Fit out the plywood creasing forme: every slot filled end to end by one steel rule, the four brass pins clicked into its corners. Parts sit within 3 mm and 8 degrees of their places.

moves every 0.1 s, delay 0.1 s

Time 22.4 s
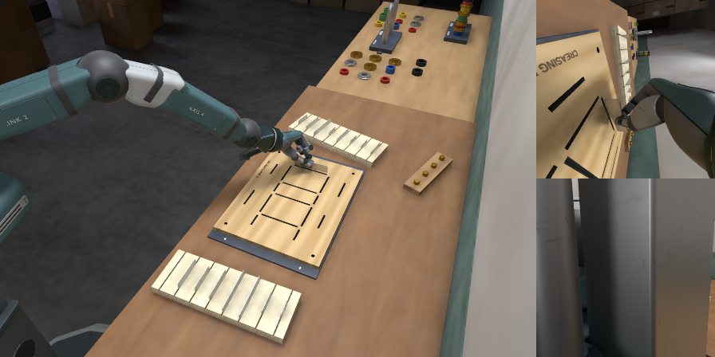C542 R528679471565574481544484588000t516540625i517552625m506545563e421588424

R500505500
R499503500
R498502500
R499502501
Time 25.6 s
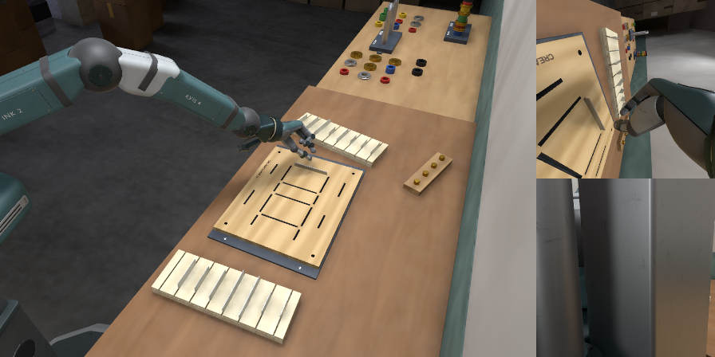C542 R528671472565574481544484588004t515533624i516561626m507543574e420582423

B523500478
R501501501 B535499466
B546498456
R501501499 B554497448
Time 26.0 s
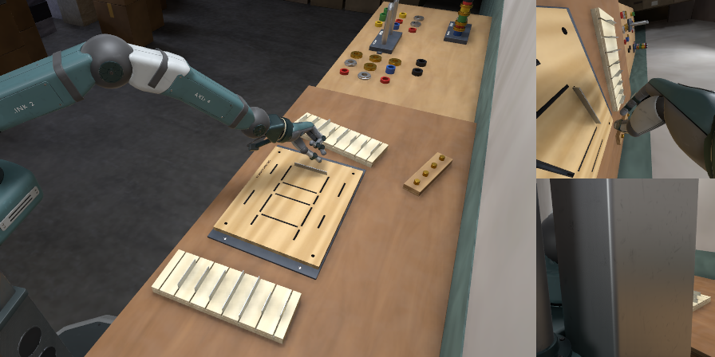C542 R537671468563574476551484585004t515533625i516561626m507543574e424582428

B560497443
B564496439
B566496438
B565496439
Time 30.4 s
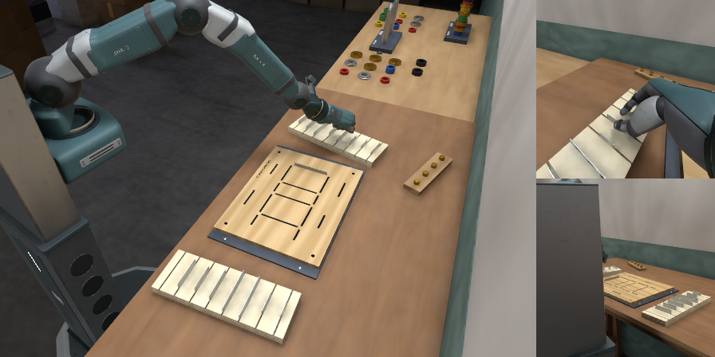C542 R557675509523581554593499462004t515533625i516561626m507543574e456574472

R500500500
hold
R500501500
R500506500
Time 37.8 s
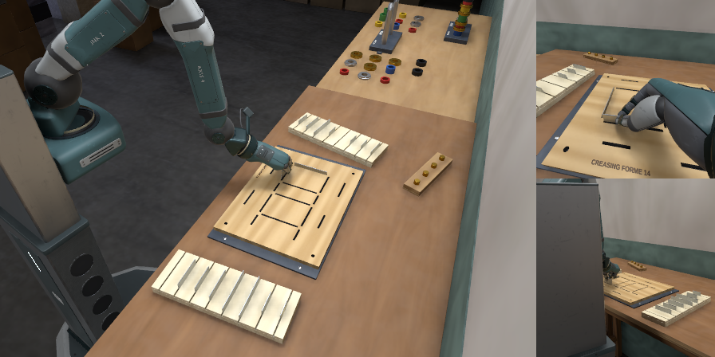C542 R511680467535579549581501441000t516541624i517553626m507545562e447554455

R501502501
R500503501
R500504500
R500504500
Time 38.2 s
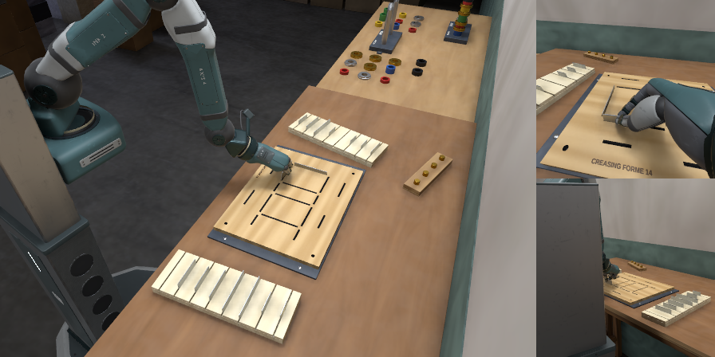C542 R511681468535579550581501441000t516541624i517553626m507545562e448555455

R500504500
hold
hold
hold
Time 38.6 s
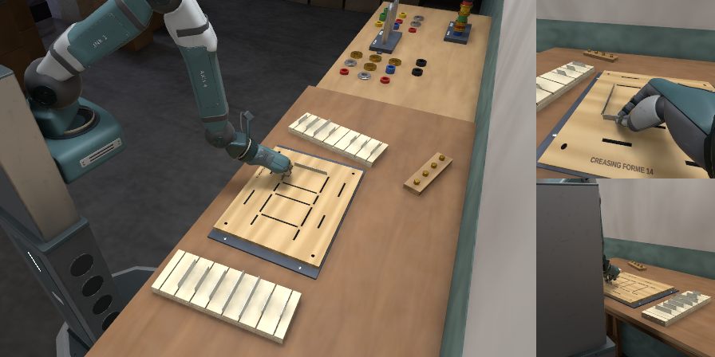C542 R511683467535579550581501441000t516541624i517553626m507545562e449557455

R500499500t502506498i501494498
Rt499500500i500499500
Rt500498500i500502500
Rt500496500i499504500
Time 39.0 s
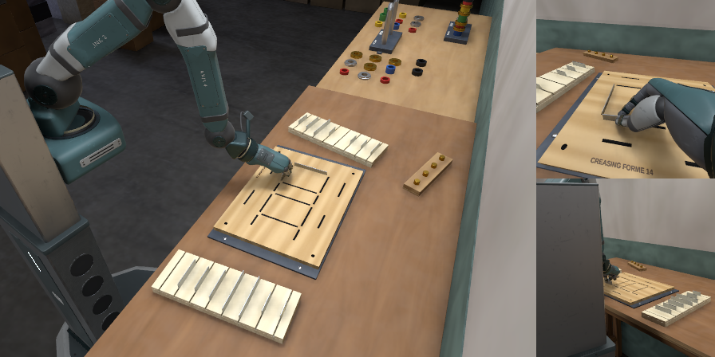C542 R511682467535579550581501441000t515540624i517553626m507545562e449556455

Rt501493500i499507499m500499503
Ri499507499m500497504
Rt500496500i499504500m500499505
Rm500498505
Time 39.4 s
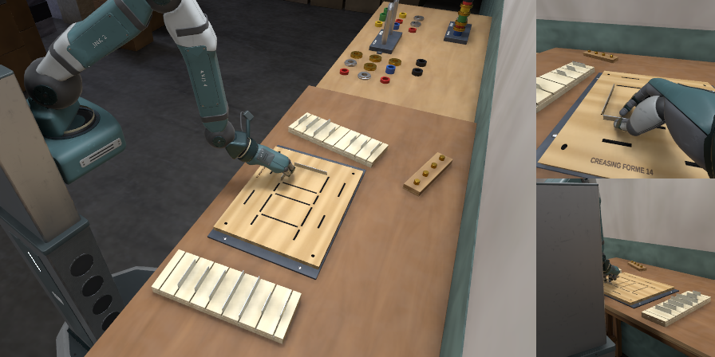C542 R511682467535579550581501441002t516534624i516559625m507544565e449556455

R500499500m500500507
hold
R500497500m499501504
R500489500
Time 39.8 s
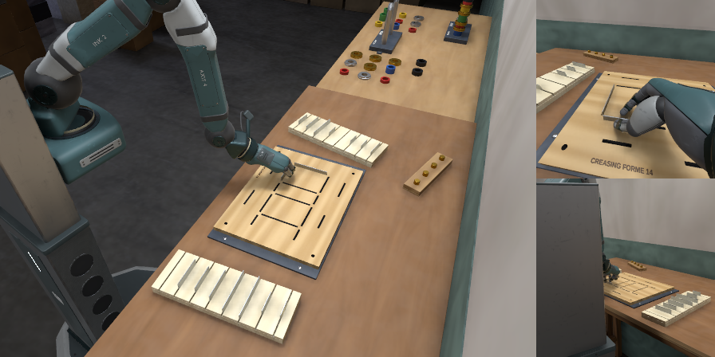C542 R511682467535579550581501441004t515533624i516561626m507543573e449556455

R500480503500499500500
R504475517500496500500
R508477532500493500500
R512485544501492499500
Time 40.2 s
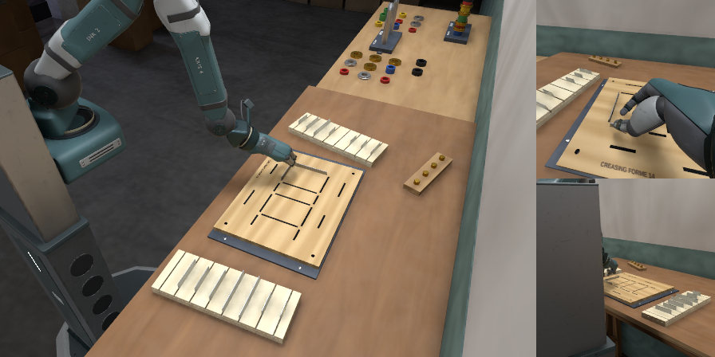C542 R512674472534579551583501444004t515533624i516561626m506543574e444551456

R513494552501491499500
R514498555501490499500
R514499555501490499500
R513500555501491499500
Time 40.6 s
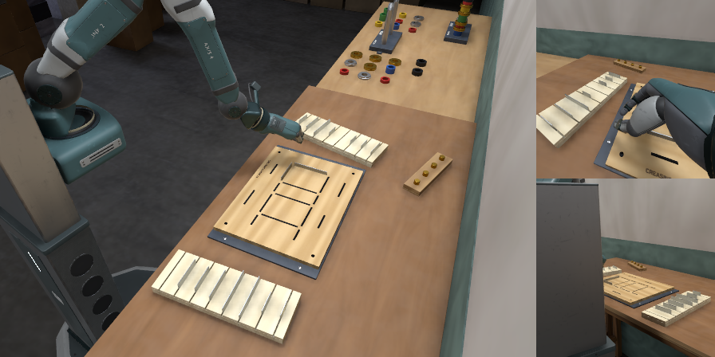C542 R518671494527578556590500456004t515533624i516561626m506543574e443550465

R513500555501491499500
R513501555501492499500
R513502553501492500500
R512504547501493500500
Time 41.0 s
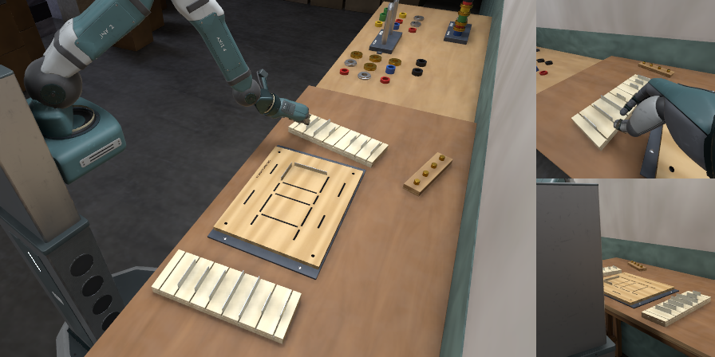C542 R523671517520577560595500468004t515533624i516561626m506543574e444555475

R509507539501495499500
R506511526501497499500
R503513514
R501508506500499500500
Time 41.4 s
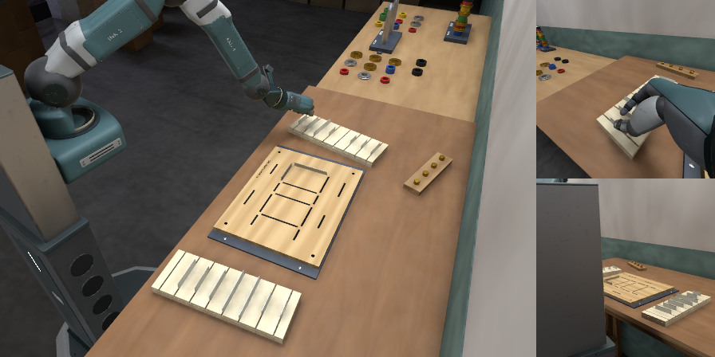C542 R527675531517577562597500474004t515533624i516561626m506543574e446562483

R500503501
hold
hold
R500505500
R500511500
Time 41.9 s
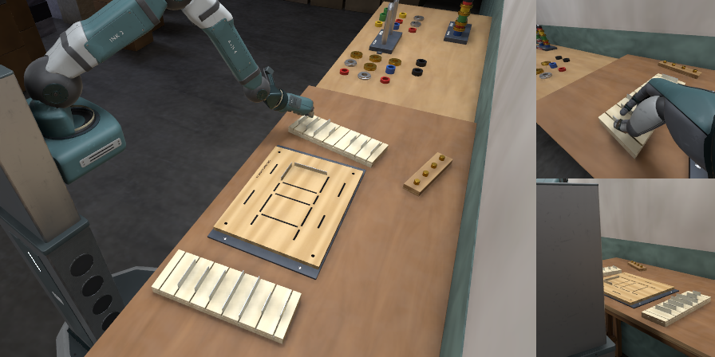C542 R527676532516577562597499475004t515533624i516561626m506543574e447564484

R500512500
R500510500
hold
R500502499
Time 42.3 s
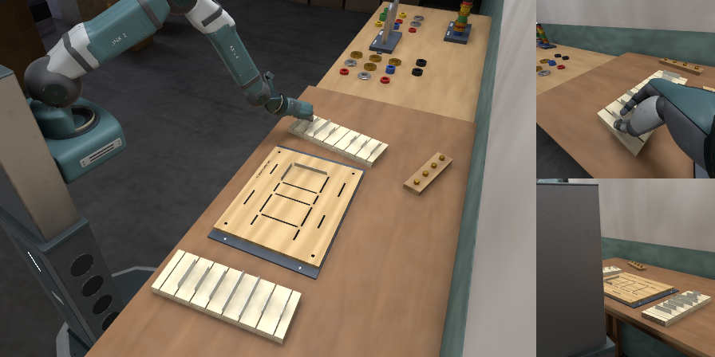C542 R527681532516577562597500475004t515533624i516561626m506543574e448568484

hold
Rt500505500i501495500
hold
Rt500505500i501494500
Rt500505500i500494500
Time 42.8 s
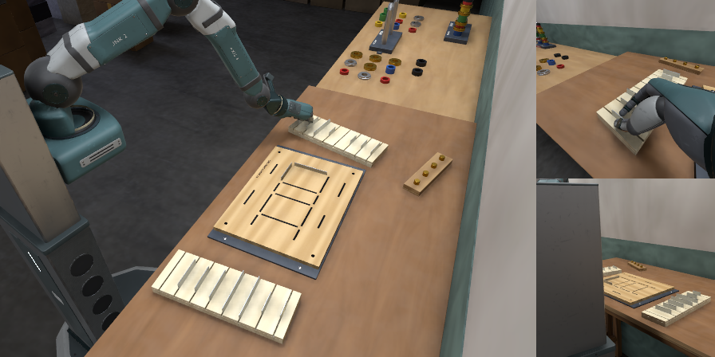C542 R527681532516577562597499475000t515536624i516557626m506543574e448568484

Ri500494500
Rt500501499i500497499
Rt500506497i501493497m500500499
Rt501510496i502490496m501500497
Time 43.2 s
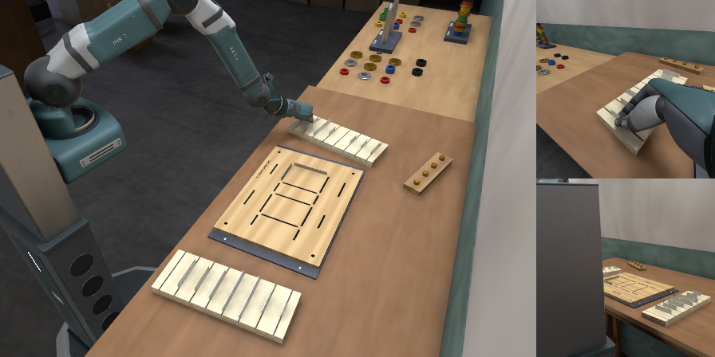C542 R527681532516577562597499475000t515538625i516554626m506543574e448568484

Rt501512496i502489496
Rm500500497
Ri502489496m500500497
Rm500500497
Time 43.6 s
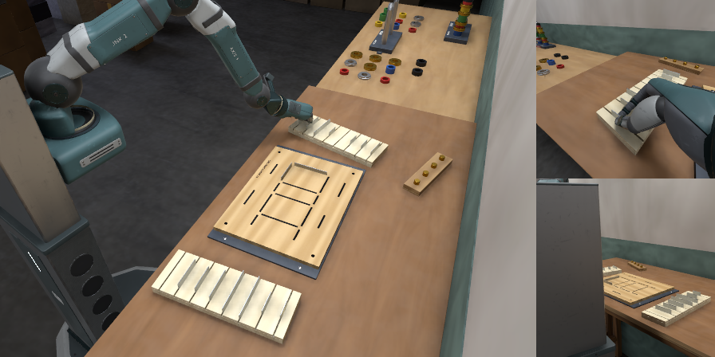C542 R527681532516577562597499475000t516539624i517553626m506544570e448568484

Rm500500497
R500494501
R500485501t500511496m500500497
R496478492500501500500
R490476478500503500500
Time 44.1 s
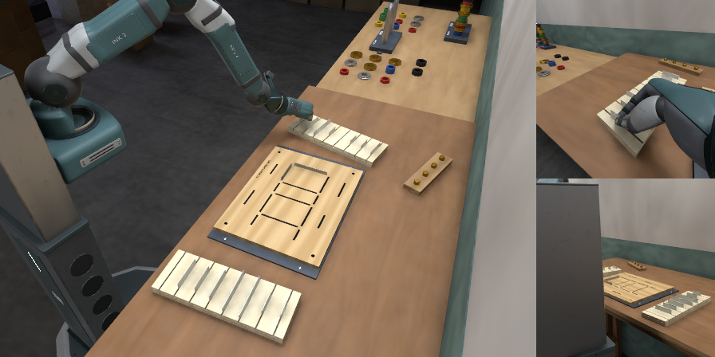C542 R527679532516577562597499475000t515540624i517552625m506544567e447566484

R484481464500505501500m500501498
R480490455499506501500
R478497450499507502500
R478500448499508502500
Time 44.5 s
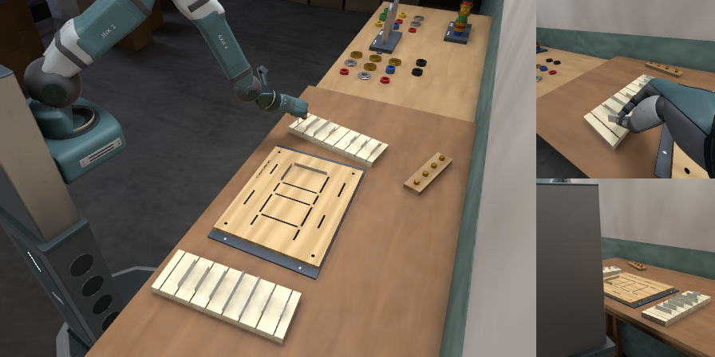C542 R522671521519577561595500470000t515541623i517552625m506544564e443555477

R478500448499508502500
R478500448499508502500
R479501448499509502500
R479502448499510502500
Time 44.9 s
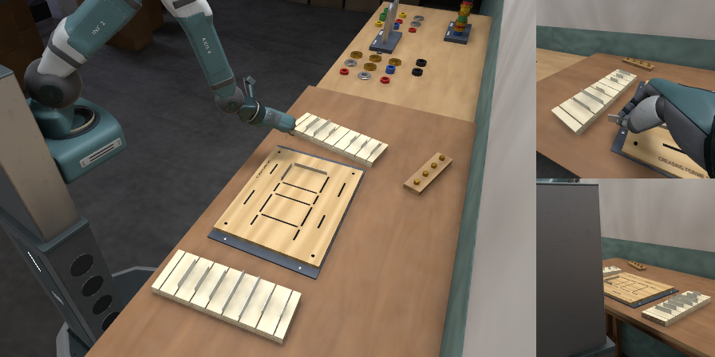C542 R512671496525578557591502458000t515541623i517552625m506545564e441549468

R480505452499509501500
R483509458499508501500
R488514470500506501500
R494517483500504501500
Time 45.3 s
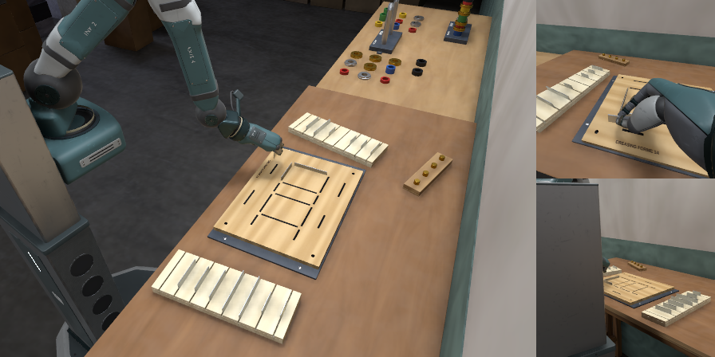C542 R504673476531579552584503446000t515541623i517552625m506545564e440547459

R498515492t502509497m500500499
hold
hold
hold
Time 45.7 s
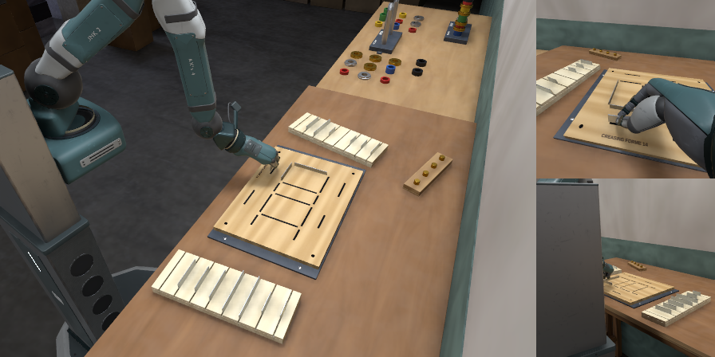C542 R502678472532580551582504443000t515541623i517552625m506545563e444551457

R500500500
R500501500500500499500
R500501499502501496500
R499502499503502495500
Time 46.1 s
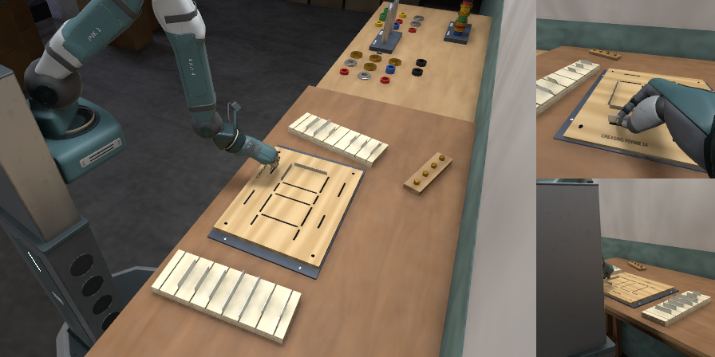C542 R502678471532580551582504443000t515541623i517552625m506545563e444551457

R499502499503502495500
R499502499502502496500
R499503499
R500504500500500499500t503509497
